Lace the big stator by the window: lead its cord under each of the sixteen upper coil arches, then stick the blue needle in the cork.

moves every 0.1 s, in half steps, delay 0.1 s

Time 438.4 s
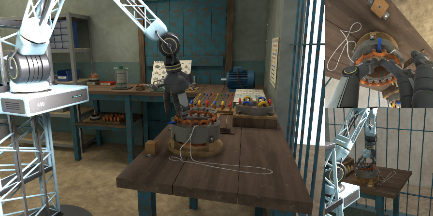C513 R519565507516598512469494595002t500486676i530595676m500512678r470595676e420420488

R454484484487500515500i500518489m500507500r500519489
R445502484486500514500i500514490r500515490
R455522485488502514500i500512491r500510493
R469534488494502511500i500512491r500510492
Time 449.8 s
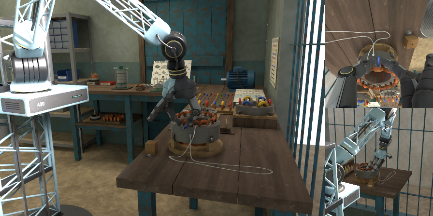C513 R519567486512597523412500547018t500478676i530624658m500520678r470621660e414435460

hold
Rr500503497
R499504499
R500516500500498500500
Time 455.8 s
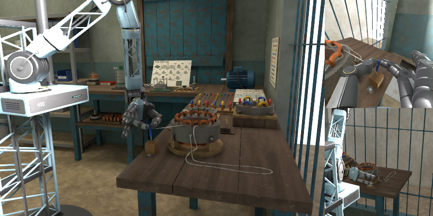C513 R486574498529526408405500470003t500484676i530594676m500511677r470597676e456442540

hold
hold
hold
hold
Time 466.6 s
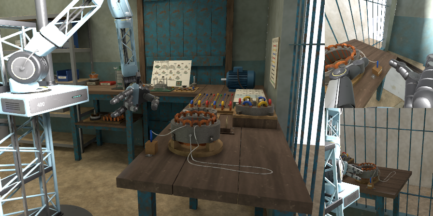C513 R480560518529526408405500470057t500459676i530624657m500539678r470623659e444430549

hold
hold
hold
hold
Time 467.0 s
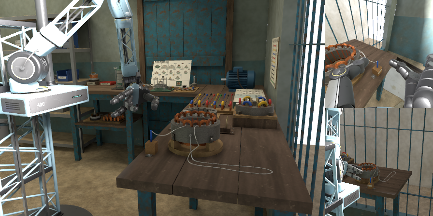C513 R480560518529526408405500470057t500459676i530624657m500539678r470623659e444430549

done
